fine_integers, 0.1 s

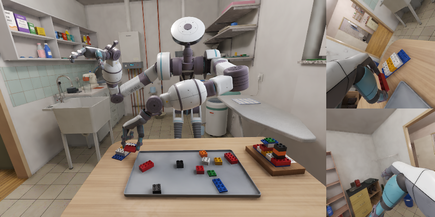R 567 -548 495, 82 19 -54, 45 -80 39, 119, tips 21 -14 152, 30 130 154, 6 130 155. L 705 -317 72, 40 -9 -91, 20 98 -1, 37, tips 21 -18 153, 21 -95 154, 9 -55 79. Camera 1380 -53 482, -95 -12 -29, -11 99 -5
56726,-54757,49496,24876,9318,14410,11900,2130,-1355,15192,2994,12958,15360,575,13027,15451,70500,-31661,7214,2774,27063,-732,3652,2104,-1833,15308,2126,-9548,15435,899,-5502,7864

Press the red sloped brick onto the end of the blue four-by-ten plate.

56750,-54758,49495,24869,9331,14437,11900,2124,-1353,15192,2996,12954,15362,572,13023,15453,70622,-35972,6919,4034,26874,-1165,2129,2330,-5201,14586,2624,-6251,14637,900,-5504,7854
